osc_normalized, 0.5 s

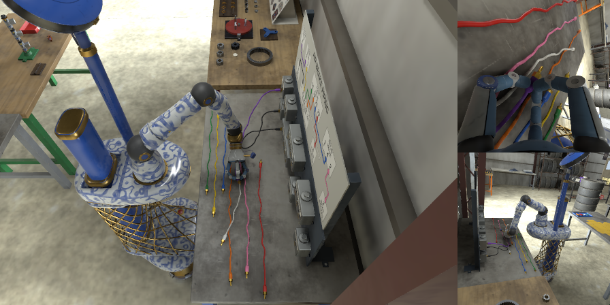R 456 23 29, 7 -80 -59, -83 -37 41, 7, tips 0 -15 133, 7 4 128, -7 10 132. Base. Camera 475 -745 1305, -4 59 -81, 100 3 -3

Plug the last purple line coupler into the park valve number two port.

[-0.010, 0.007, -0.023, 0.268, 0.020, -0.034, 1.00, 0.000, 0.000, 0.000, 0.000, 0.000, 0.000, 0.000, 0.000, 0.000, 0.000, 0.000, 0.000]
